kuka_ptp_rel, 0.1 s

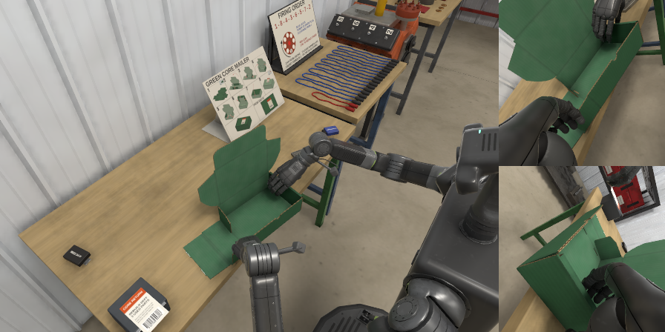R joints 51 31 -39 92 68 -70 -56, 564 -119 854, 40 -1 -91, 8 100 2, 51, tips 15 14 124, 21 80 125, 4 80 125, -12 81 122, -28 83 110. L joints 39 45 -17 123 62 -93 8, 436 222 923, -2 2 -100, -82 58 3, 66, tips 15 -6 124, 21 -87 125, 4 -87 125, -12 -88 122, -28 -90 109. Torso joints 247. Base. Camera 152 605 1796, 43 -56 -71, -79 -61 0

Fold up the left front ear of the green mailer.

R: PTP_REL {A1 2.65, A2 -1.30, A3 0.20, A4 -1.67, A5 1.30, A6 -3.17, A7 3.23}
R: GRIP(61.6)
L: PTP_REL {A1 0.59, A2 -0.04, A3 -0.09, A4 -1.58, A5 0.90, A6 0.21, A7 -2.14}
L: GRIP(66.1)
